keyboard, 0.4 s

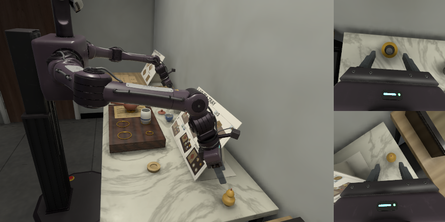R 222 470 520, 46 89 -9, -21 0 -98, 54. L 80 523 1491, 51 85 14, 26 1 -96, 78. Base. Camera 596, 3 43 90, 100 -7 0

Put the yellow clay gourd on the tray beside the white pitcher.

R> d11 f12 s9 e2
